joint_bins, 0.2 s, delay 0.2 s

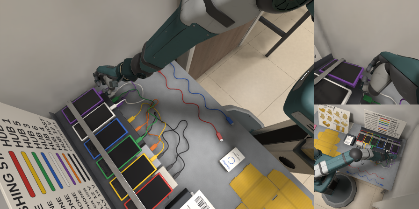R joints -42 70 76 -19 55, 585 527 140, -2 65 -76, 100 3 0, 9, tips 17 30 107, 18 64 108, 6 44 74. Torso joints 815. Base. Camera 231 500 719, 27 -16 -95, -64 -76 -5

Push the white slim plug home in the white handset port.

128 120 153 102 139 23 128 128 128 128 128 128 128 128 128 128 128 128 128
